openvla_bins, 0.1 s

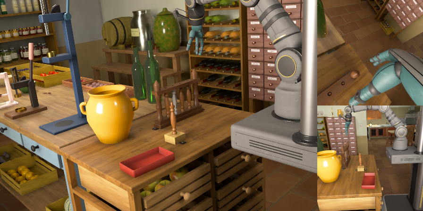R 146 -231 1473, -21 97 8, 52 4 85, 81, tips 13 -10 103, 18 89 104, 3 90 105. Base. Camera 506, -10 -95 -30

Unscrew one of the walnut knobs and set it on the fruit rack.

128 130 130 123 143 130 255 128 128 128 128 128 128 128 128 128 128 128 128
